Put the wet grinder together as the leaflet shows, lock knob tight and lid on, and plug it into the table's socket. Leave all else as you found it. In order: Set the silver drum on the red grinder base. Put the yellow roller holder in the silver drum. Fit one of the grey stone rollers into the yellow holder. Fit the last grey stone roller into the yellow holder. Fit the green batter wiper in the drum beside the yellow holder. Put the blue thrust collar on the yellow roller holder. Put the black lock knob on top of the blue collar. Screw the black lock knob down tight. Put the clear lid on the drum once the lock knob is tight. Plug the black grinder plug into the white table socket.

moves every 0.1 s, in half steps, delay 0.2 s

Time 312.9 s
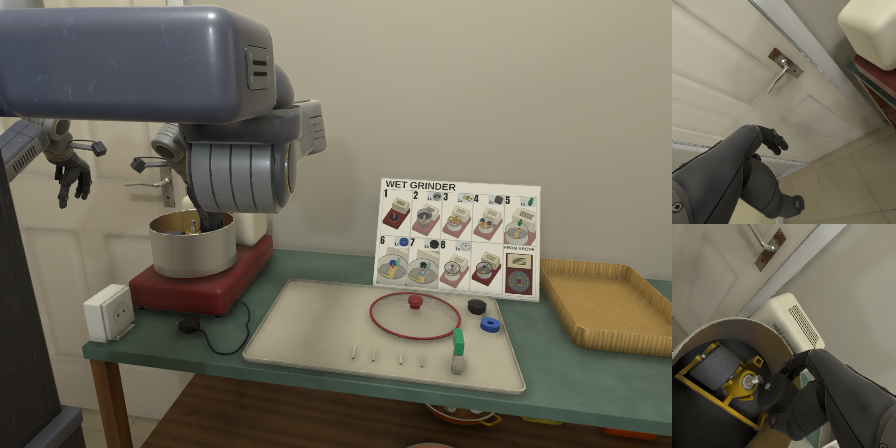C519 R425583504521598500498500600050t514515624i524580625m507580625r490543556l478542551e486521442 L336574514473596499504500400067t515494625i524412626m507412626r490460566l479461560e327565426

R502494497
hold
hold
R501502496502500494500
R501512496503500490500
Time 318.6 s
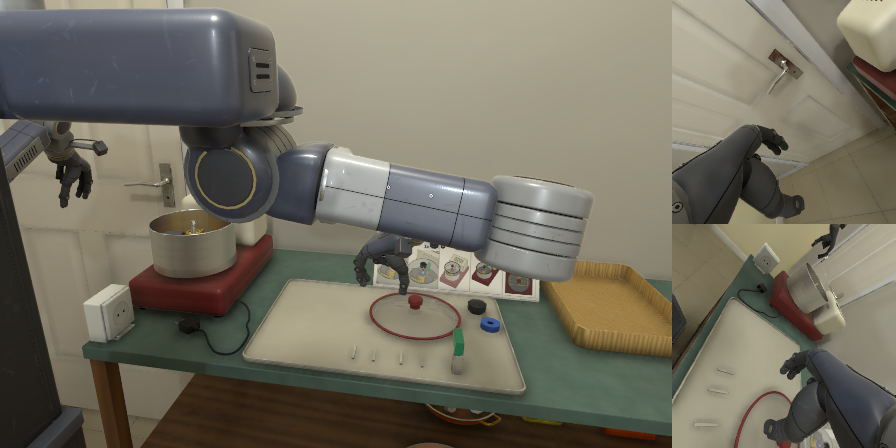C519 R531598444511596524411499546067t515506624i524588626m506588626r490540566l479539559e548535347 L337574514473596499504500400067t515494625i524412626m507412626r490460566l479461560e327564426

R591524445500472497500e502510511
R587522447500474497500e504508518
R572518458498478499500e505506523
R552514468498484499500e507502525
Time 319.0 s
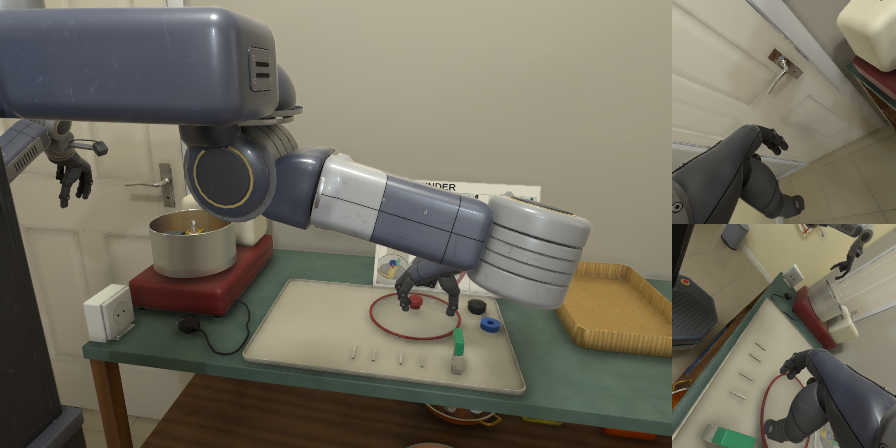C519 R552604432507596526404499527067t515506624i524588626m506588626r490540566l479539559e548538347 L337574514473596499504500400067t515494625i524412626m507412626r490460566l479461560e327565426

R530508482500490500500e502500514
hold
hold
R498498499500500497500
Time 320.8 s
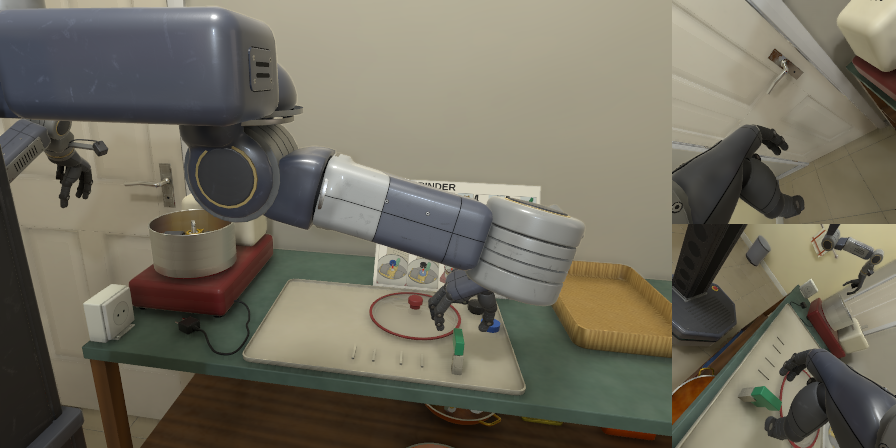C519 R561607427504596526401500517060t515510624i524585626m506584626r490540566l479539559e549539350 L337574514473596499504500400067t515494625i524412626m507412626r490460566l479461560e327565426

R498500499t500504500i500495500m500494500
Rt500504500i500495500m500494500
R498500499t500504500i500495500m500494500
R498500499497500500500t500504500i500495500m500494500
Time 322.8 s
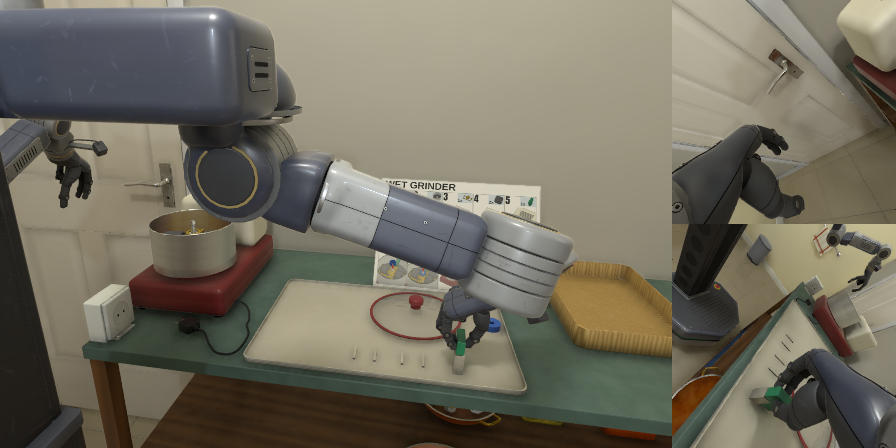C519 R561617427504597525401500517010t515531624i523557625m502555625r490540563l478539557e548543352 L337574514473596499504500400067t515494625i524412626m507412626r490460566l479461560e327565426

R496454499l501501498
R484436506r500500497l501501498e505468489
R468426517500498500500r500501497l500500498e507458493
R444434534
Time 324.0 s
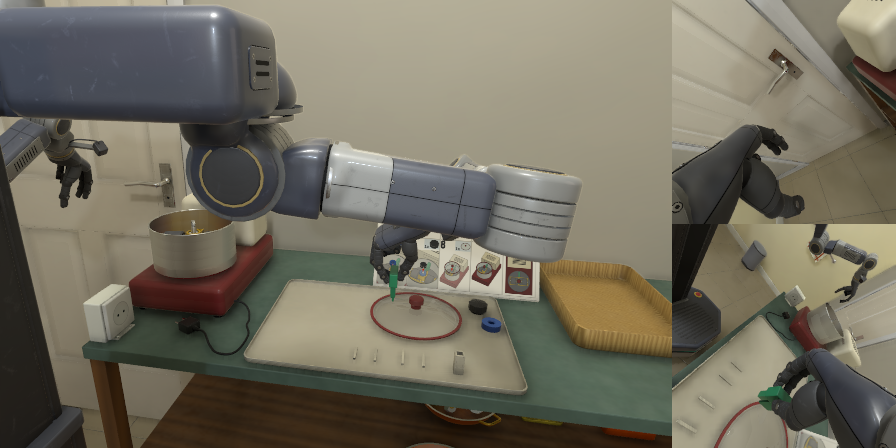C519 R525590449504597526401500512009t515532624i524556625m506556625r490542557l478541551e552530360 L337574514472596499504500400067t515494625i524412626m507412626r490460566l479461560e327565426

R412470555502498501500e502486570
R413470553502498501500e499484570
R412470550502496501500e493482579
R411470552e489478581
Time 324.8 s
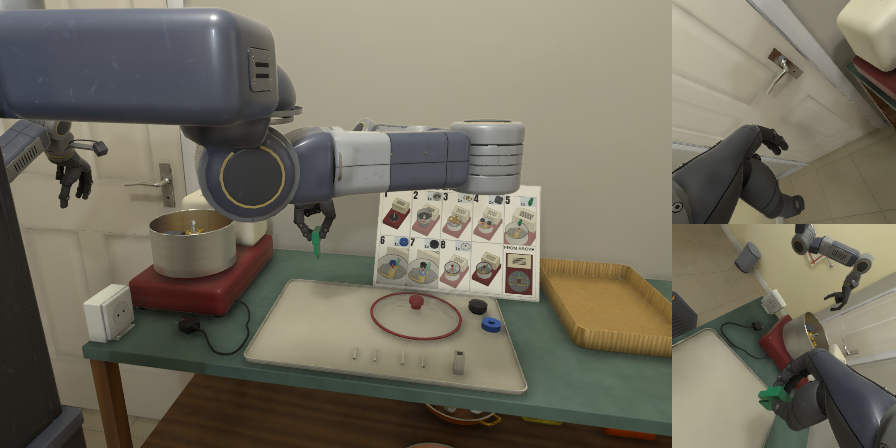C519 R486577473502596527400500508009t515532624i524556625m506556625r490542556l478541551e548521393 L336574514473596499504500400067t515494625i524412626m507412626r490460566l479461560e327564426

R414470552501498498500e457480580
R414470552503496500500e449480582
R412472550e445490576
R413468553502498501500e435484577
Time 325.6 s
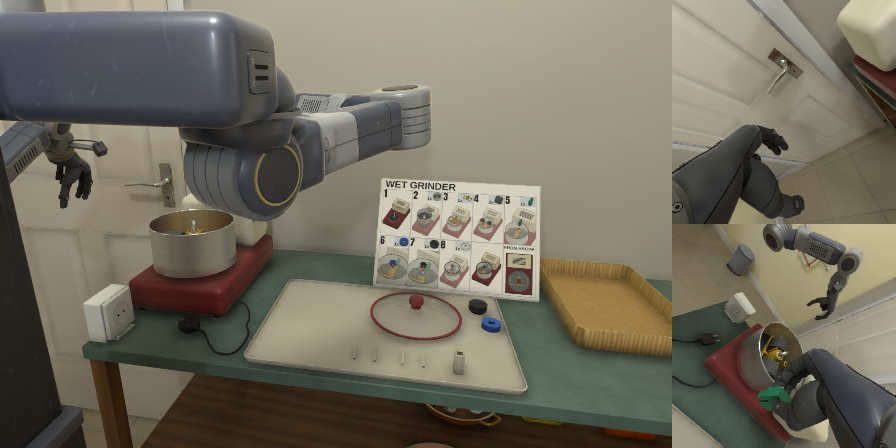C519 R447565497501596527400500503009t515532624i524556625m506556625r490542556l478541551e523513426 L336574514473596499504500400067t515494625i524412626m507412626r490460566l479461560e327565426

R414476552503498500500e403494553
R417484551503496500500e397504547
R420498551e396514539
R431524542502498501500e403526532
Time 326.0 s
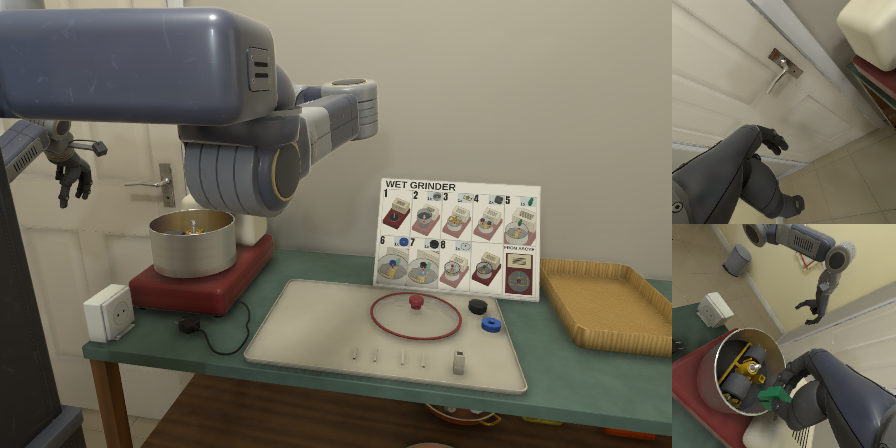C519 R427560509501596528400501501009t515532624i524556625m506556625r490542556l478541551e502512438 L336574514473596499504500400067t515494625i524412626m507412626r490460566l479461560e327565426

R446550530502498501500e422536520
R470572518503498500500
R486582510503498500500
R496570502
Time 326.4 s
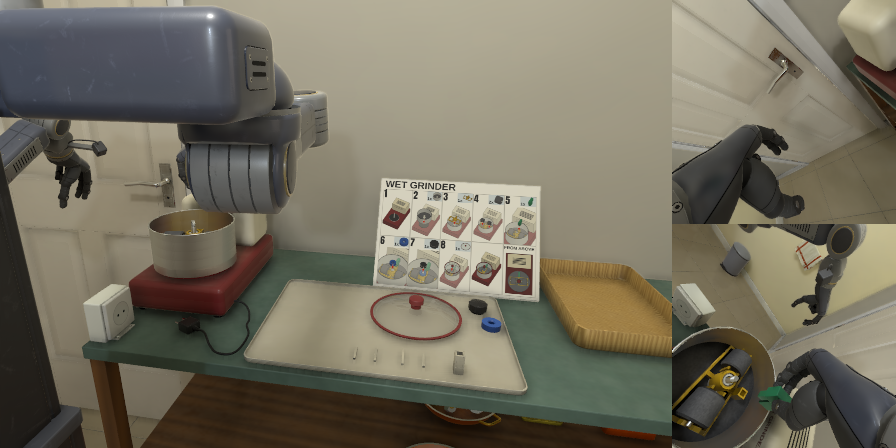C519 R415567516500596528400501499009t515532624i524556625m506556625r490542556l478541551e487517442 L336574514473596499504500400067t515494625i524412626m507412626r490460566l479461560e327565426

R500548497
R501522496
hold
hold
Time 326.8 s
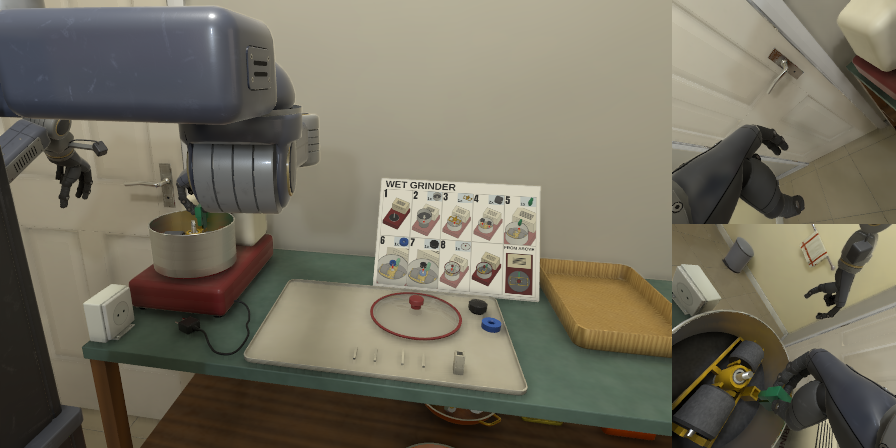C519 R413581517500596529400501498009t515532624i524556625m506556625r490542556l478541551e483525442 L336574514473596499504500400067t515494625i524412626m507412626r490460566l479461560e327565426

hold
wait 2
R503496495
R506496495
hold
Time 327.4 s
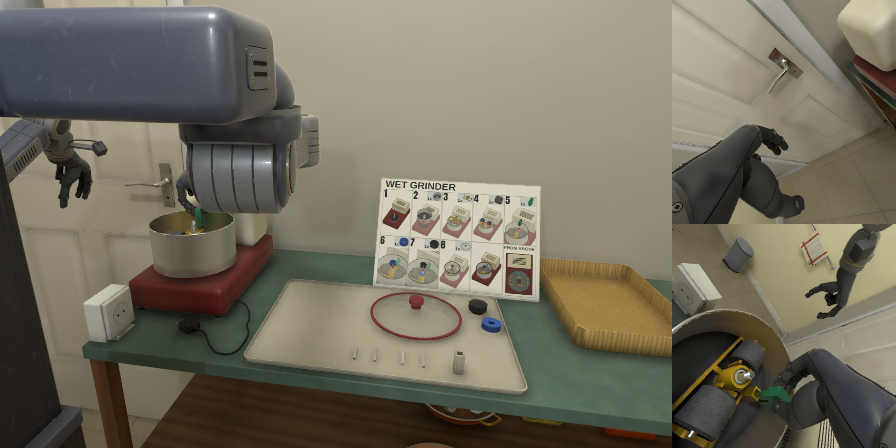C519 R413581517500596529400501498009t515532624i524556625m506556625r490542556l478541551e483526442 L336574514473596499504500400067t515494625i524412626m507412626r490460566l479461560e327565426

hold
hold
R499500494502496501500
R496504492505492503500
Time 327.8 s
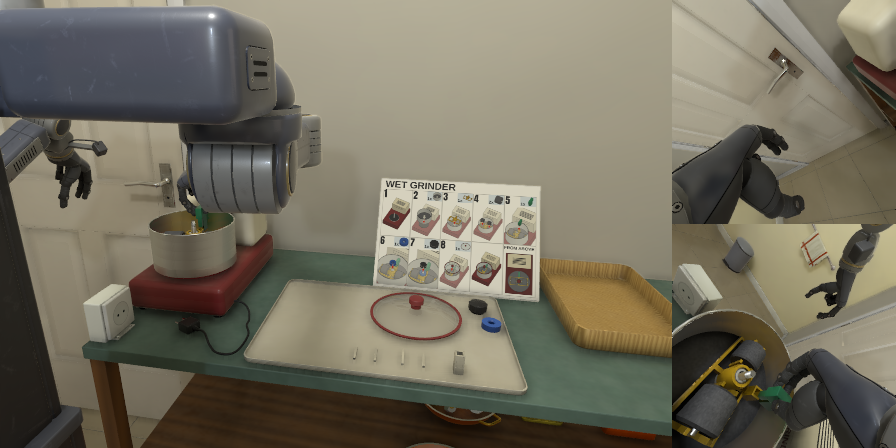C519 R414581517500596529400501498009t515532624i524556625m506556625r490542556l478541551e484526442 L336574514473596499504500400067t515494625i524412626m507412626r490460566l479461560e327565426

R496506492504492505500
R500506493i494477489m498479488
R503508495500498500500
R502510497
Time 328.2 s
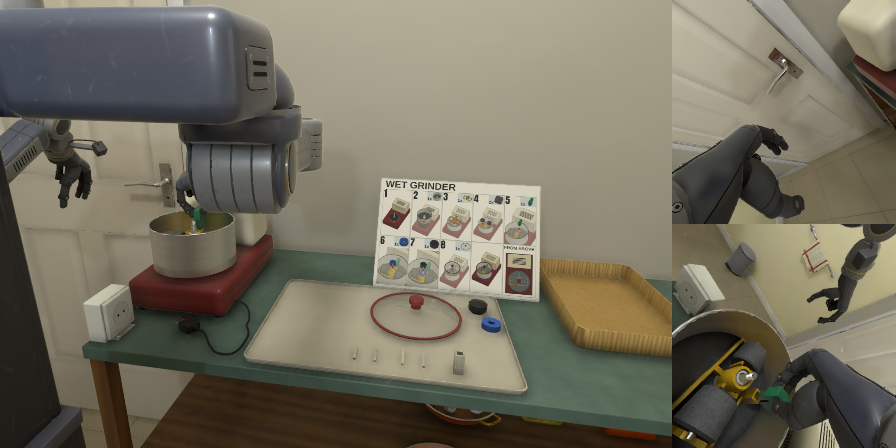C519 R413582516496595531400498494009t515532624i524556625m506556625r490542556l478541551e485527442 L336574514473596499504500400067t515494625i524412626m507412626r490460566l479461560e327565426

R501512496
R502512497
hold
R502504494
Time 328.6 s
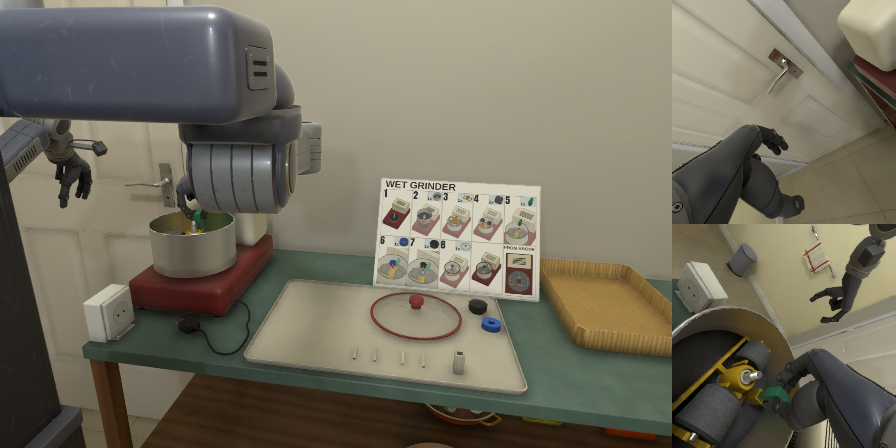C519 R413585516497595531400499493009t515532624i525556625m507556626r490542556l478541551e484529442 L336574514473596499504500400067t515494625i524412626m507412626r490460566l479461560e327565426

Re493498503
hold
hold
R503516495
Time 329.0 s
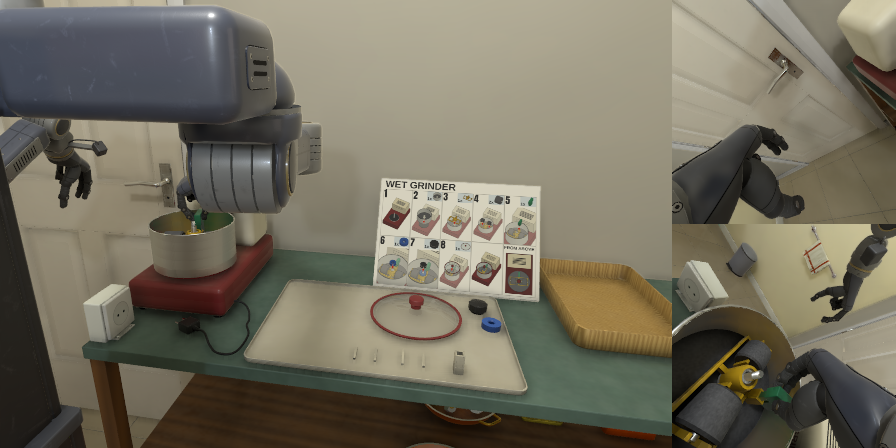C519 R413585516496595531400499493009t515532624i525556625m507556626r490542556l478541551e484529442 L336574514473596499504500400067t515494625i524412626m507412626r490460566l479461560e327565426

R502530497
R502536497
R504536498
R505534496
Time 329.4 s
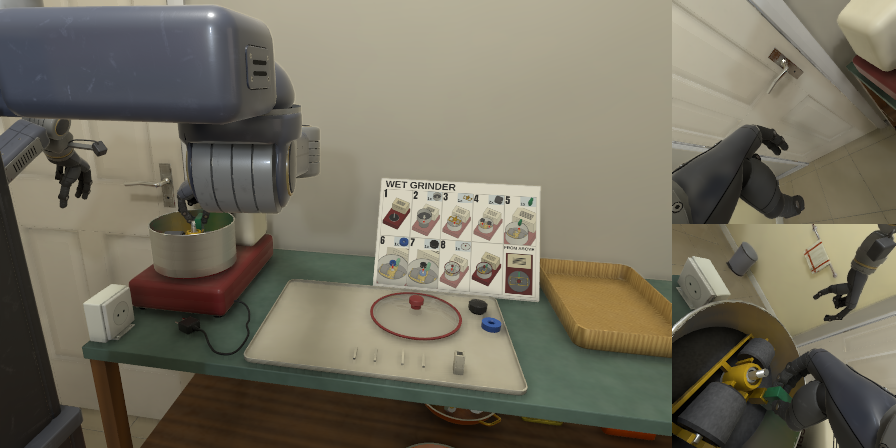C519 R413589516496595531400498493009t515532624i525556625m507556626r490542556l478541551e484530442 L336574514473596499504500400067t515494625i524412626m507412626r490460566l479461560e327565426

R508542496i494480490m497478487
R507546493
R510548490
R510548490
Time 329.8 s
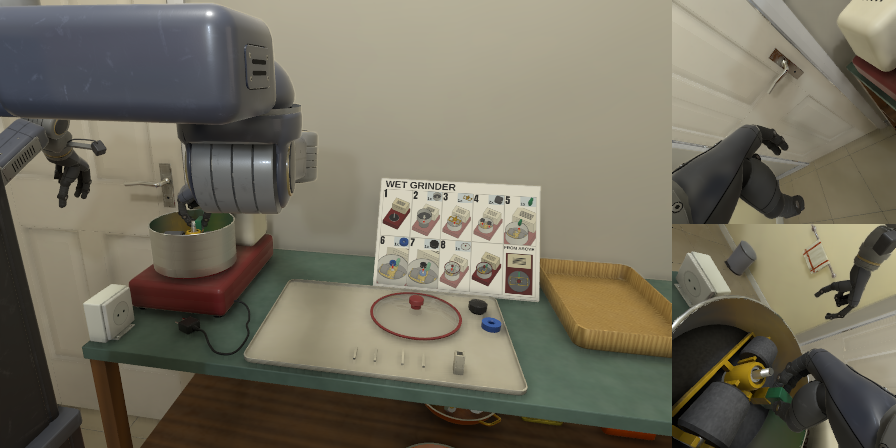C519 R413590516495595532400497494009t513531624i525554625m507555625r490542556l478541551e482533442 L336573513473596500504501400067t515494625i524412626m507412626r490460566l479461560e327564426

R509546491
R509534491
R507520493e497500500
R505510493e496494502
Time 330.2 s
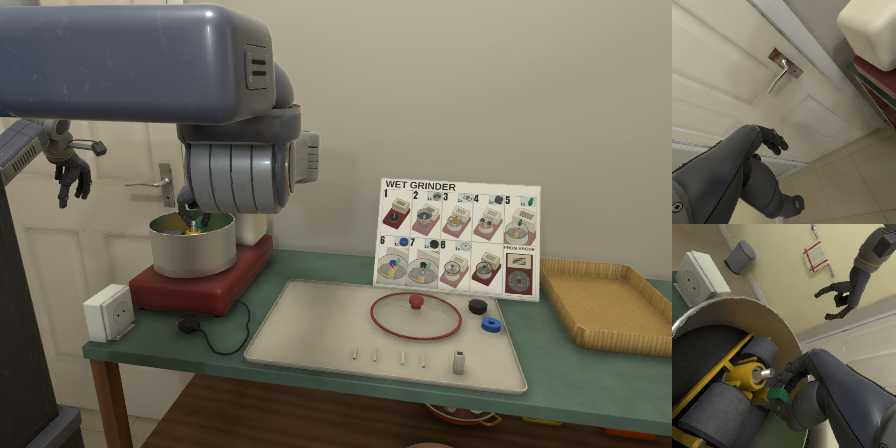C519 R413590516495595532400497494009t512531623i524554625m506555625r490542556l478541551e483533442 L336574513473596499504500400067t515494625i524412626m507412626r490460566l479461560e327564426

R505500493
R505498493
hold
hold
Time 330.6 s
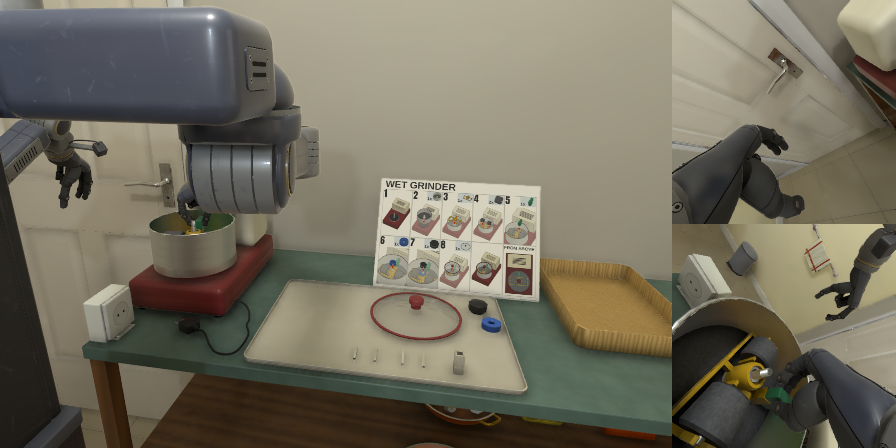C519 R413590516496595531400498493009t514531624i525555625m506556625r490542556l478541551e484531442 L336574514473596499504500400067t515494625i524412626m507412626r490460566l479461560e327565426

hold
hold
Rt504533487i495485493m499483491
Rt501512497i498495498m500494497
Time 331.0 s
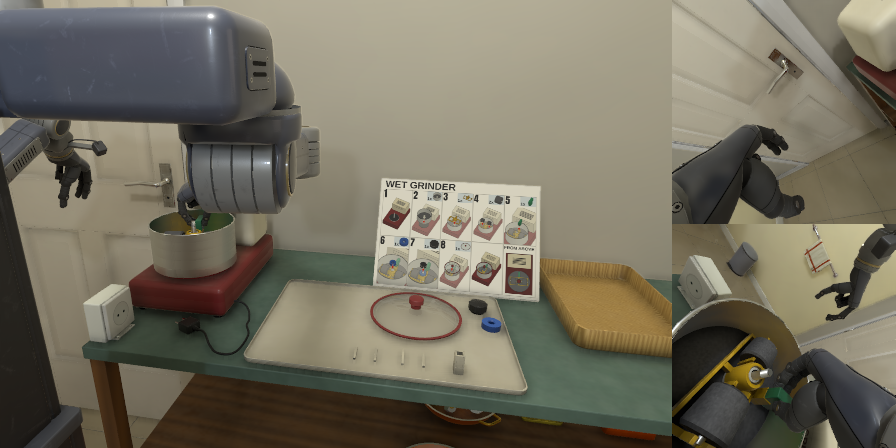C519 R413589516496595531400498493009t514531624i525555625m506556625r490542556l478541551e484531442 L336574514473596499504500400067t515494625i524412626m507412626r490460566l479461560e327565426

Rt500499500i501501500m501501500
Rt501498500i502502500m503502500
Rt501497500i501503500m501503500
Rt500497500i501504500m500504500
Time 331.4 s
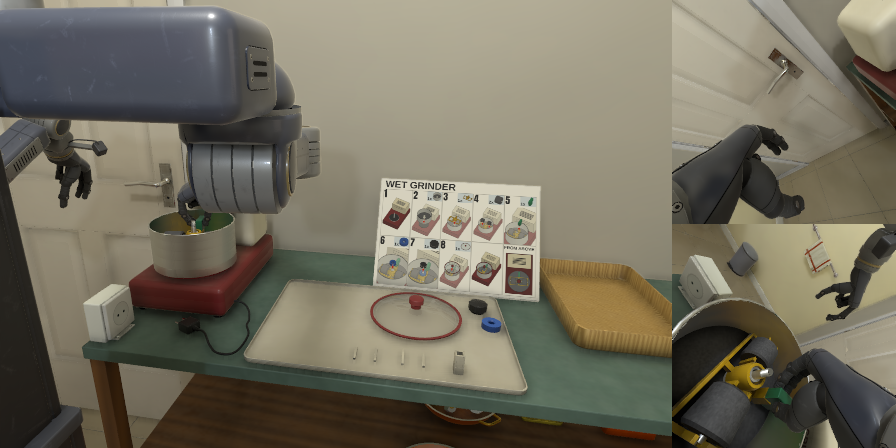C519 R413589516496595531400498493013t513529624i524557625m506557626r490542556l478541551e484531442 L336574514473596499504500400067t515494625i524412626m507412626r490460566l479461560e327565426

Rt501492500i500512500m500513500r500500503l500499501
Rt501496500m500511500r500499504l501498505
Rt501499500i499507500r500500505l500499504
Rm500501499r500500504l500499503
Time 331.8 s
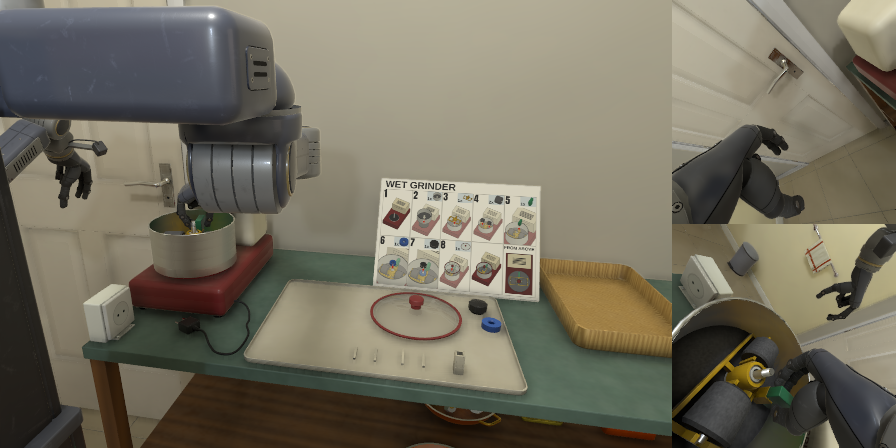C519 R413590516497595531400499493027t514523624i525565625m506566626r490542558l478541552e484531442 L336574514473596499504500400067t515494625i524412626m507412626r490460566l479461560e327565426

Rr499500503l500500502
hold
R501496496r500500502l501500502
R501480496
R502462497l500500502
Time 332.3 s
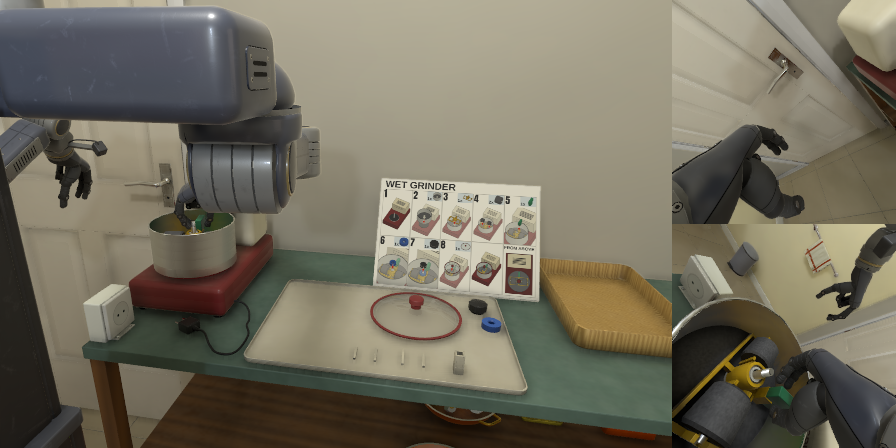C519 R413590516497595531400499493030t515524624i524569625m506569625r490542563l478540557e484531442 L336574514473596499504500400067t515494625i524412626m507412626r490460566l479461560e327565426

R502444497r500499501l500500502
R502434497
R502442497r500499501
R502460497r500499501
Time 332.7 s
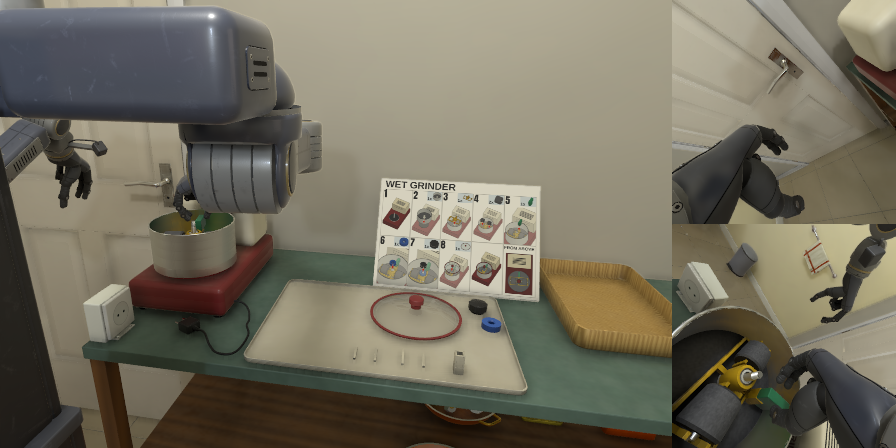C519 R413583516497595531400499493030t515524624i524569625m506569625r490542564l478539559e485527442 L336574514473596499504500400067t515494625i524412626m507412626r490460566l479461560e327565426

R502478497e493486503
Re496492502
hold
hold
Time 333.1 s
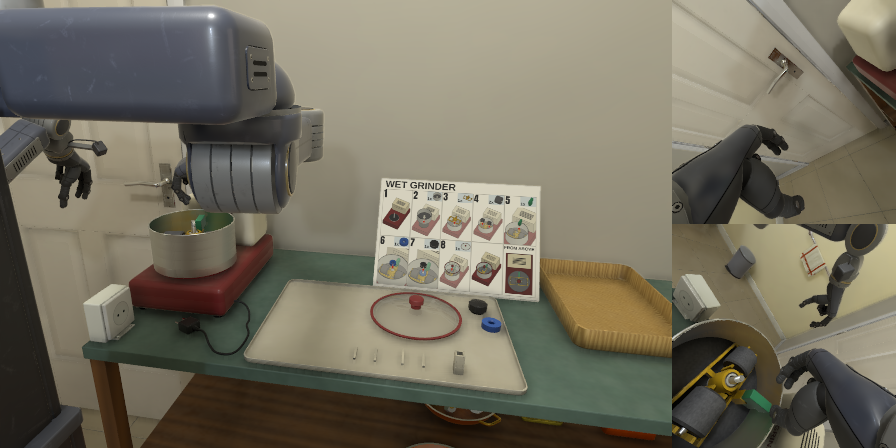C519 R413573516497595531400499493030t515524624i524569625m506569625r490540566l478539560e485523442 L336574514473596499504500400067t515494625i524412626m507412626r490460566l479461560e327565426

B500499500
B500495500
B500488500
B499479500
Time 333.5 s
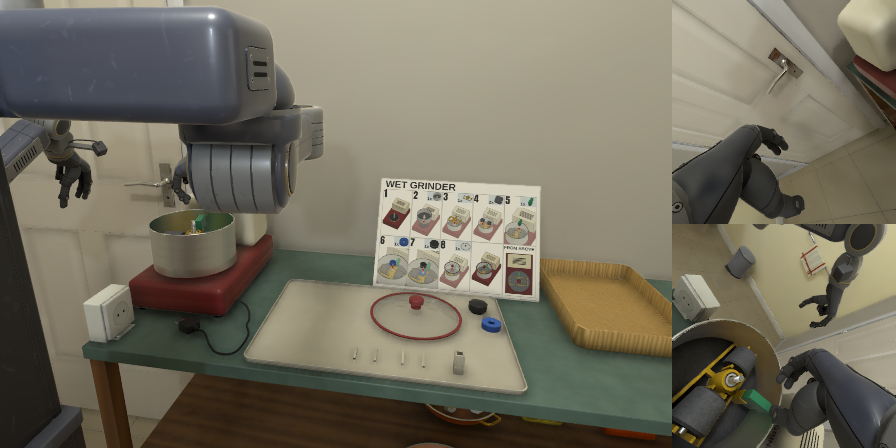C519 R413573516497595531400499493030t515524624i524569625m506569625r490540566l478539560e485522442 L336574514473596499504500400067t515494625i524412626m507412626r490460566l479461560e327565426

B499470500
B500462500
B500455501
B500449501
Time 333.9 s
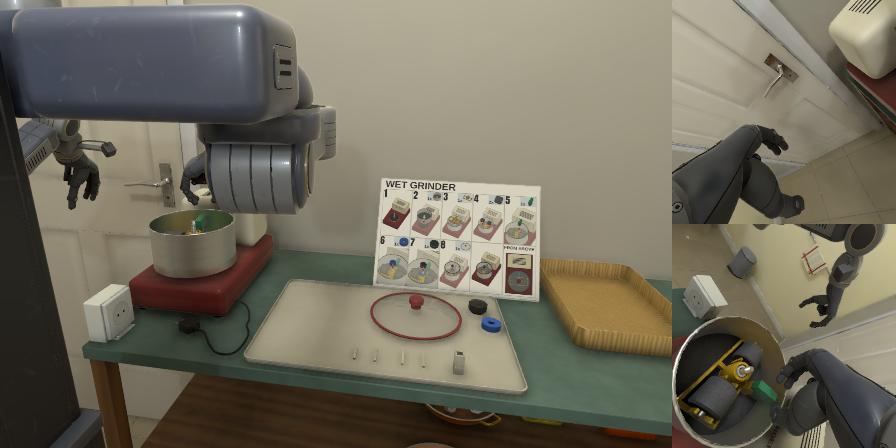C519 R421573514497595531400499493030t515524624i524569625m506569625r490540566l478539560e494522441 L344574512473596499504500400067t515494625i524412626m507412626r490460566l479461560e335565424

B500444501
B500439501
L502498497 B499435501
B499433500
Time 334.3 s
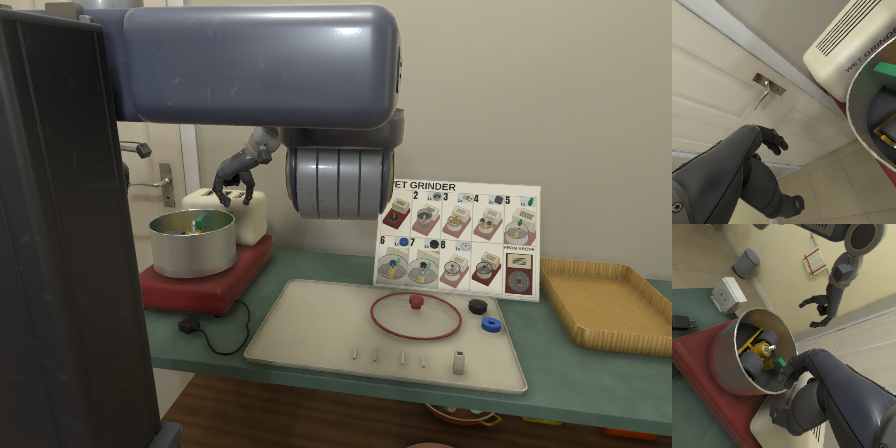C519 R443573511497595531400499493030t515524624i524569625m506569625r490540566l478539560e516522437 L366574508473596499504500400067t515494625i524412626m507412626r490460566l479461560e357565421

B500432500
R501498496 B500431501
B500432501
B499434501
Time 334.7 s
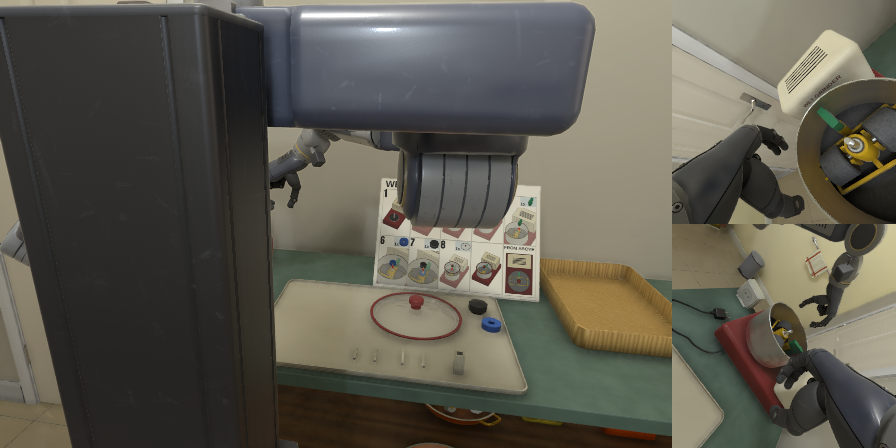C519 R476573505496595531400499493030t515524624i524569625m506569625r490540566l478539560e552522431 L399574502473596499505500400067t515494625i524412626m507412626r490460566l479461560e393565414

B499437501
B500441501
B500447500
B500453500
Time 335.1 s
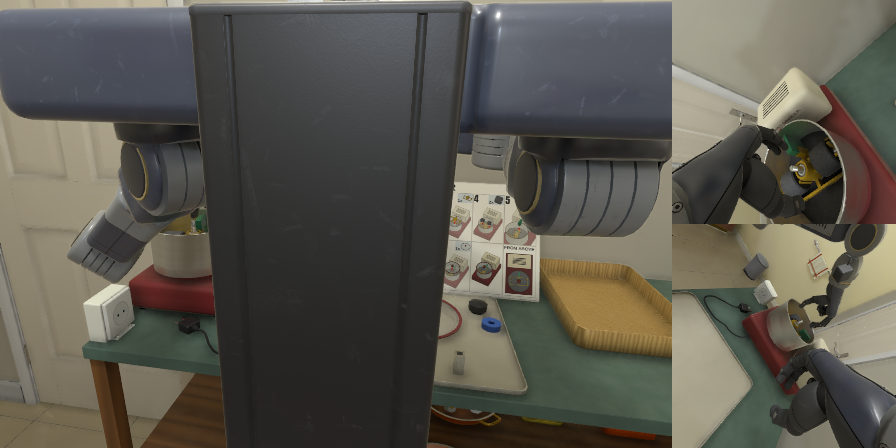C519 R500573500496595531400499492030t515524624i524569625m506569625r490540566l478539560e573522427 L424574498473596499505500400067t515494625i524412626m507412626r490460566l479461560e415565410

B500459500
B500466501
B499474501
B499483500
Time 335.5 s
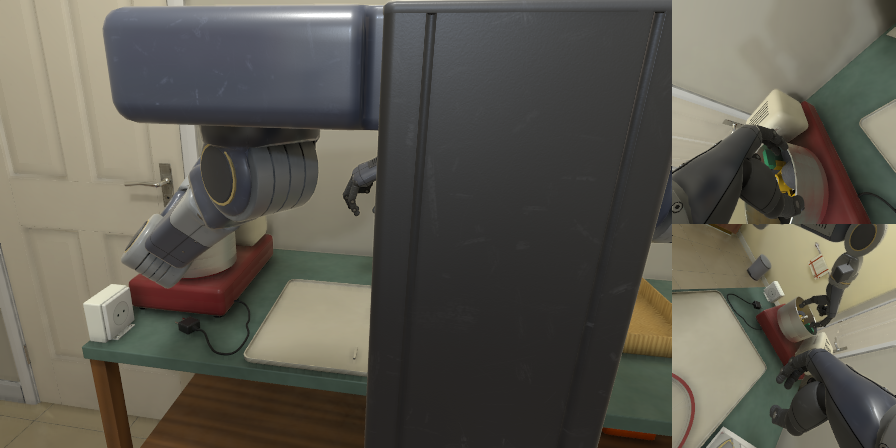C519 R522573497496595531400498492030t515524624i524569625m506569625r490540566l478539560e594522424 L445574494472596499505500400067t515494625i524412626m507412626r490460566l479461560e436565407

B500491500
hold
hold
hold
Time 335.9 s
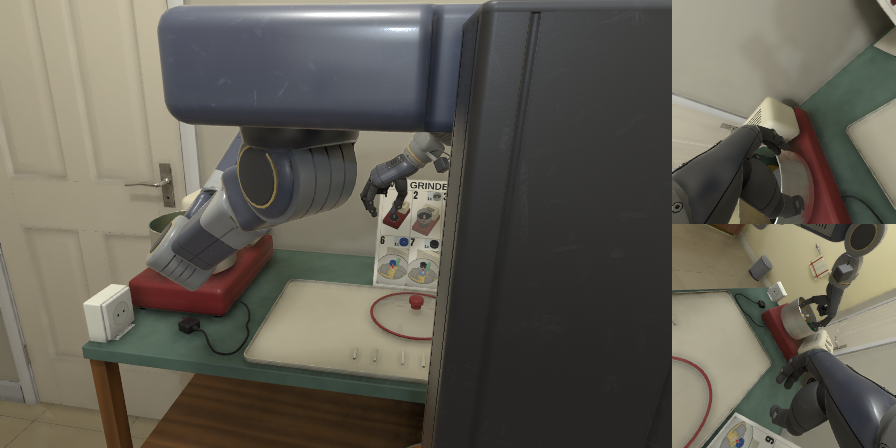C519 R530573495496595531400498492030t515524624i524569625m506569625r490540566l478539560e602522423 L453574492472596499505500400067t515494625i524412626m507412626r490460566l479461560e444565405

hold
hold
hold
hold
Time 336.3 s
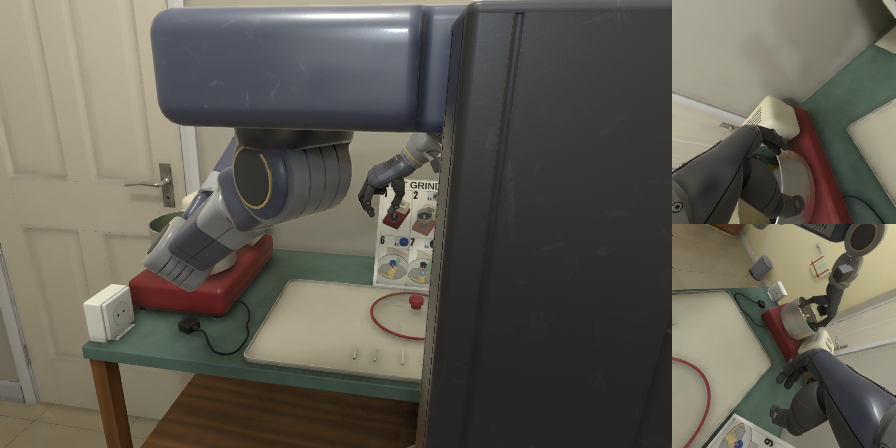C519 R528573496496595530400499492030t515524624i524569625m506569625r490540566l478539560e602522423 L452574493473596499505500400067t515494625i524412626m507412626r490460566l479461560e444565405

hold
R505498496 L504500498i500499500m500501500
R525498493 L522504494t500496500i500503500m500505500
R548498488 L544510487501500498500
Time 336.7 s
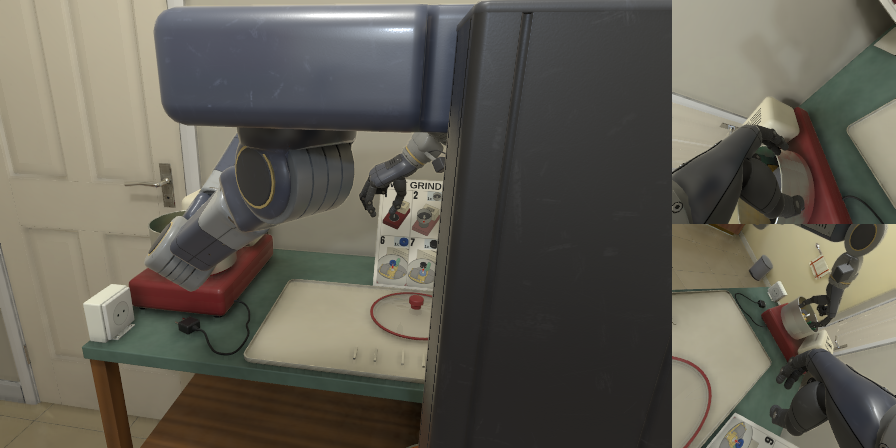C519 R529573496496595531400499492030t515524624i524569625m506569625r490540566l478539560e602522423 L453574493473596499505500400067t515494625i524412626m507412626r490460566l479461560e444565405

R577498481 L570518481501500496500t500496500
R597498478e581500479 L587526478499500494500t500497500m500502499
R607500478e580498474 L595530477499498494500t500489500i499505500m499506499r500500498l500500498
R607500478e577502469 L598530477501498496500t500497500i500501500m500502500r499500500l501500500
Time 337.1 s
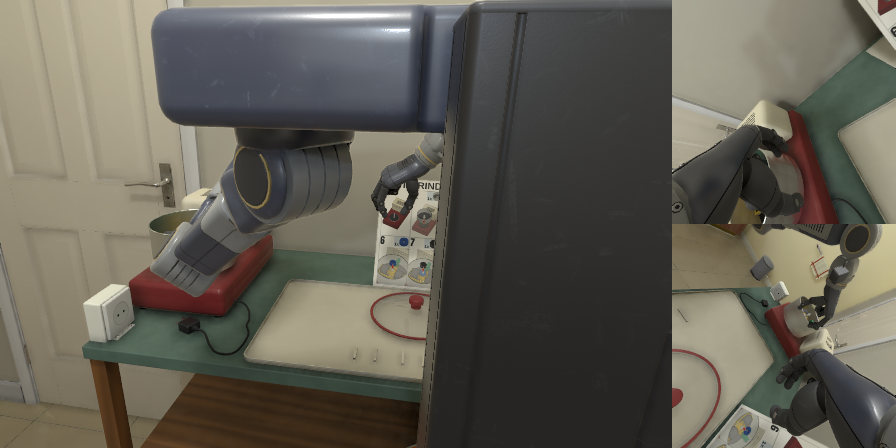C519 R539573494496595531400499492030t515524624i524569625m506569625r490540566l478539560e612523421 L461577491475597499505501400060t515491625i524415626m507416626r490460566l479461560e447568405

R607500478e570504467 L598530477501500496500t500502500m500498500
R607498478 L596532475500500493500i500499500r500500501l500500501
R607498478 L596532475500498493500m500498500e539514511
R607500478 L598530477499498494500e538510515
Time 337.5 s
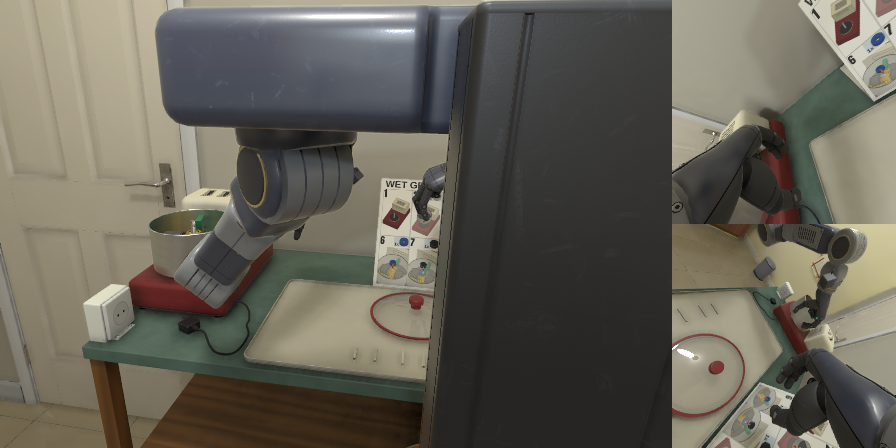C519 R562573490496595531400499492030t515524624i524569625m506569625r490540566l478539560e631523414 L483584487478598499506501400053t515486625i524417626m506419625r490460566l479461559e455573407

R607498478 L598530477499500494500e543510516
R607498478 L595532477499500494500e545510513
R605498477 L595532477502500494500e547508514
R605500477 L595530477502500494500e547506514
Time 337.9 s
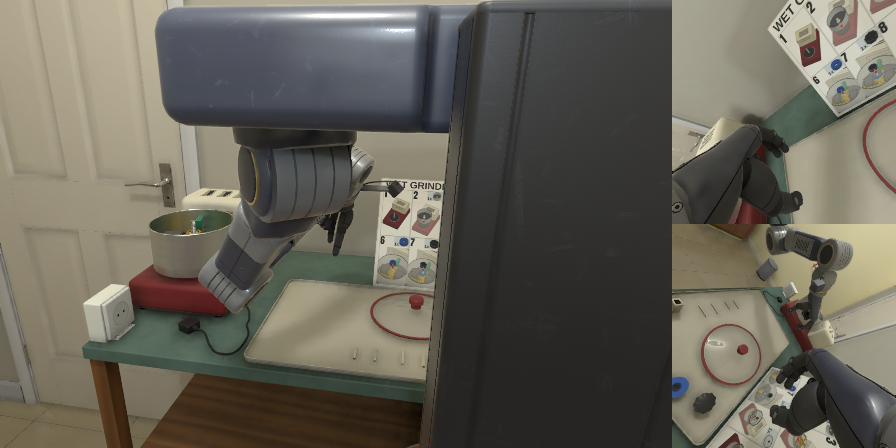C519 R586573486496595531400498492030t515524624i524569625m506569625r490540566l478539560e644524405 L505591482483598499507500400058t515489625i524417626m506417625r490460566l478461560e464576409

R604500478 L596532475500498493500e550504516
R606498480 L595532477
R601500479 L595532477501500496500
R593500480e510498485 L595530477500500493500
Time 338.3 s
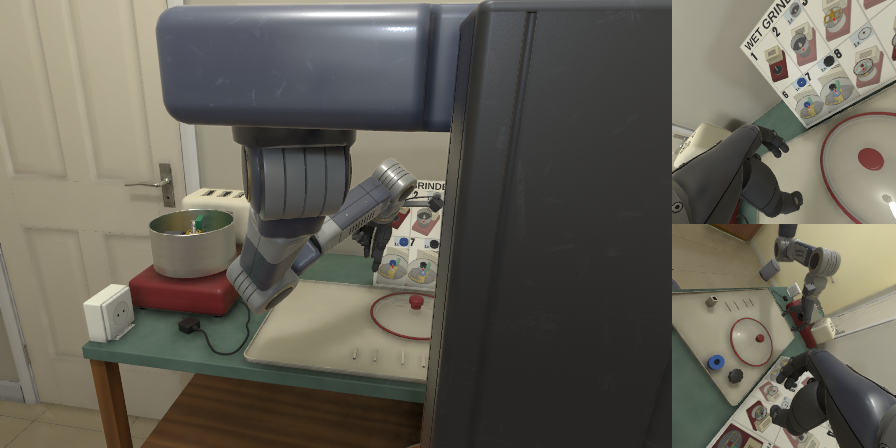C519 R610573482496595531400498492030t515524624i524569625m506569625r490540566l478539560e652525397 L526598478487599499508500400058t515490625i524417626m506417625r490460566l478461560e474578412

R570498484e505494493 L595530477500500493500
R547496489e500496497 L594530479500500493500
R522498494 L594530479500498493500
L592532477502498494500
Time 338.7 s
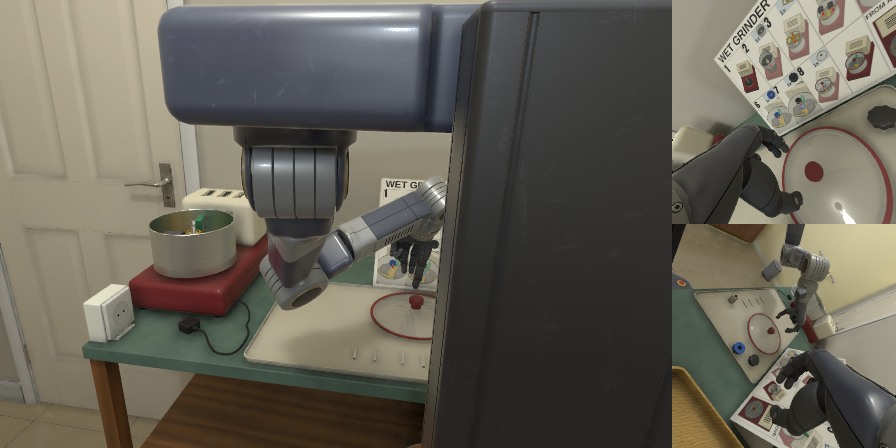C519 R631573478496595531400498492030t515524624i524569625m506569625r490540566l478539560e656525392 L551607473491600499508500400058t515490625i524417626m506417625r490460566l478461560e490577416

L593532476502500494500
L593530476500500493500e567482506
R497498498 L590528478500500493500e568478504
L583526481502500494500e566480498
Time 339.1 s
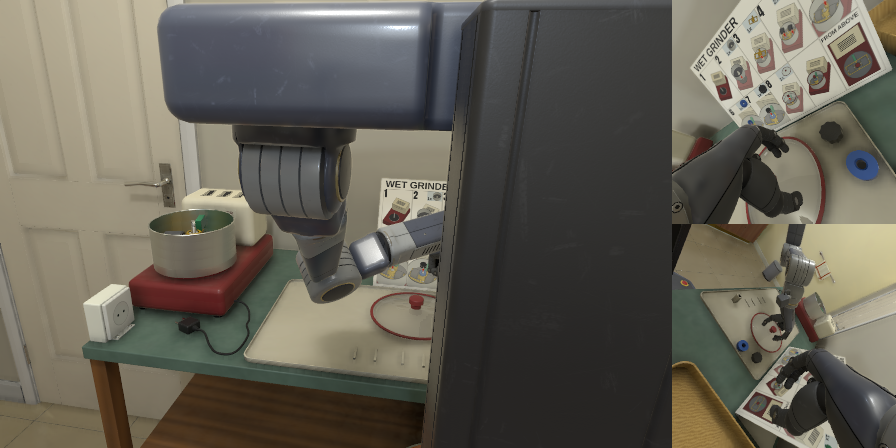C519 R633573478496595531400498492030t515524624i524569625m506569625r490540566l478539560e656525392 L570613469495600500509500400058t515490625i524417626m506417625r490460566l478461560e501576417

L563520484502500494500
L541512487
L519504494
hold
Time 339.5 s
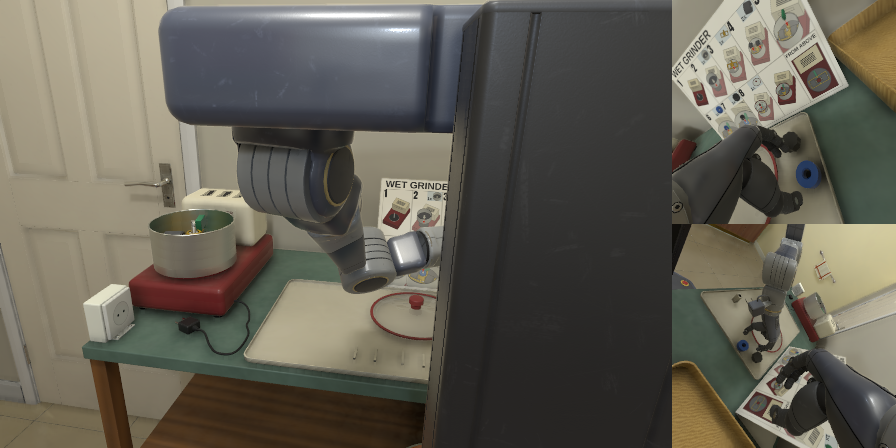C519 R634573478496595530400498492030t515524624i524569625m506569625r490540566l478539560e656525392 L589619465499600500510500400058t515490625i524417626m506417625r490460566l478461560e516571416

hold
hold
hold
hold
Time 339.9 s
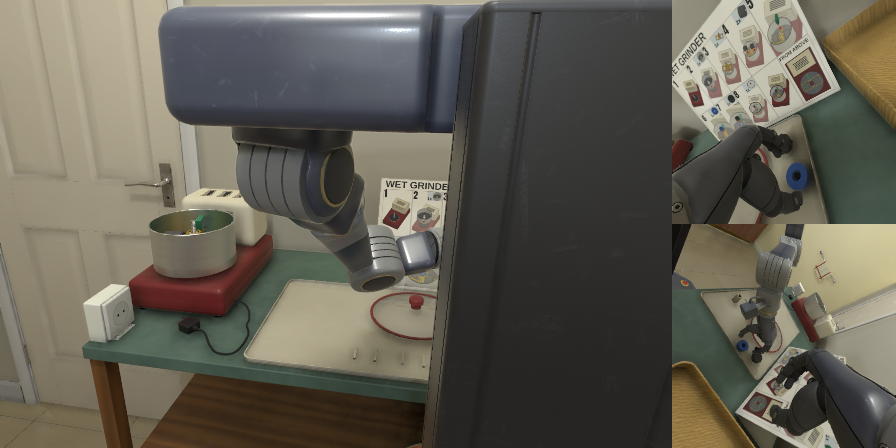C519 R633573478496595530400498492030t515524624i524569625m506569625r490540566l478539560e656525392 L591620465500600500509500400058t515490625i524417626m506417625r490460566l478461560e517571416

R497500498 L494500498
R493500500 L491500499
L493500500
hold
hold
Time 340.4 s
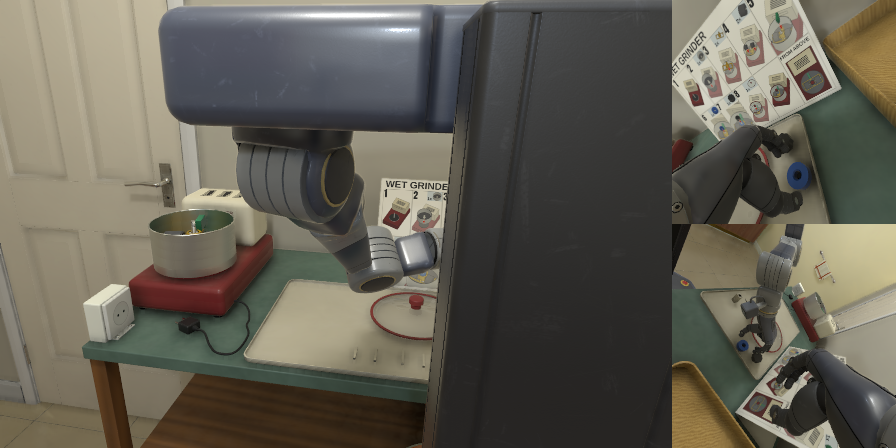C519 R633574478496595530400498492030t515524624i524569625m506569625r490540566l478539560e655525393 L590620465500600500509500400058t515490625i524417626m506417625r490460566l478461560e516571416

hold
L500514497t500495500i500504500m500505500
L500532497498500499500
L498538496i500504500m500505500
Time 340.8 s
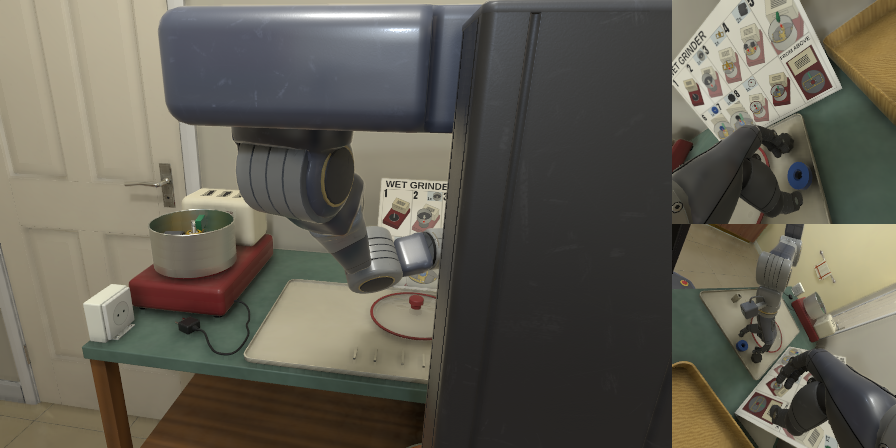C519 R633574478496595530400498492030t515524624i524569625m506569625r490540566l478539560e655525393 L590620465500600500509500400058t515489625i524417626m506417625r490460566l478461560e516571416

L497532498t500496500i500505500m500505500
L497518498t500496500i500505500m500505500
Lt500496500i500506500m500505500
Lt500496500i500506500m500505500
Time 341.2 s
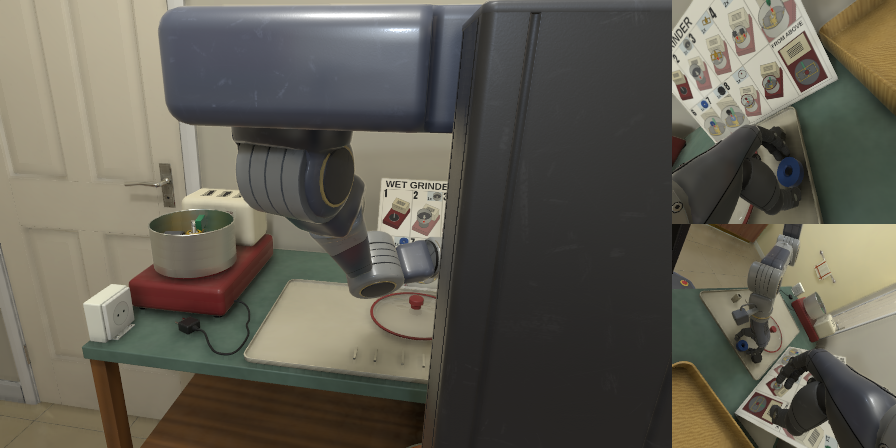C519 R633574478496595530400498492030t515524624i524569625m506569625r490540566l478539560e655525393 L590628465500600499509499400045t515484625i524423626m506424625r490460566l478461560e517573414

L498498499t500496500i500506500m500505500
Lt499500500i500507500m500505500
Lt500491499i500505499m500504499
Lt502472492i499512496m499511495r500500497l501499498
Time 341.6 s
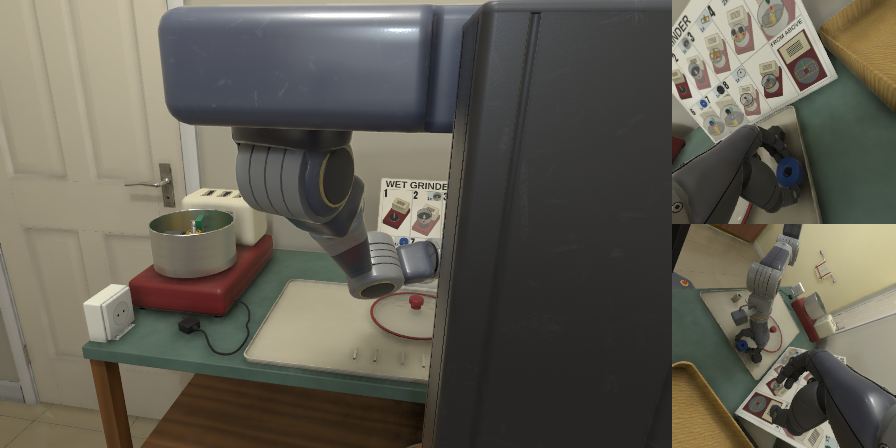C519 R633574478496595530400498492030t515524624i524569625m506569625r490540566l478539560e655525393 L590628465500600499509500400037t515481625i524429626m506429626r490460566l478461560e517573414

L497494498t505456483i498518493m499517492
L494476498501498498500t504463487i498516495m499515494r500500497l501500497
L484456501501494498500t503469490i498516496m500515495r500500497l501500497
L457446509500490500500r500500497
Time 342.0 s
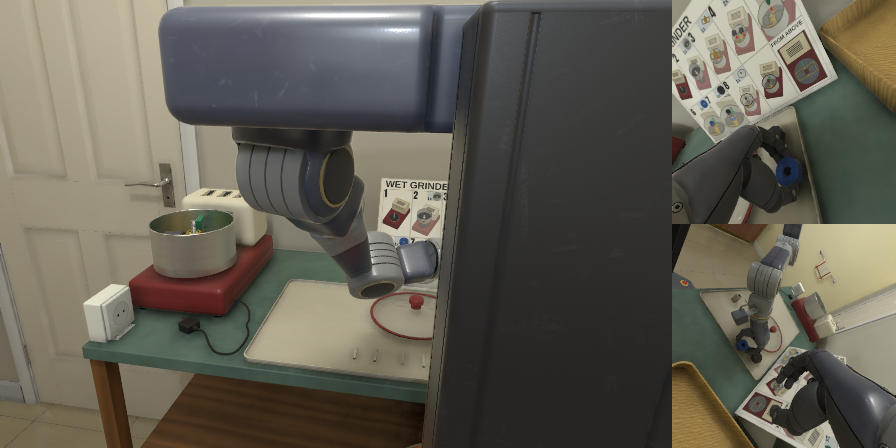C519 R633574478496595530400498492030t515524624i524569625m506569625r490540566l478539560e655525393 L590627465500600500510500400033t515478624i524430625m506430625r490460564l479460558e517573414

L428442515500488500500r500500497l500500498e451504517
L407450520500488500500t504467489i497517495m499516494r500500497l500500498
L400460522499488502500t505463486i497519494m499518493l500500498
L398468523499486502500t505459482i497522492m499520491r500499497l500499498
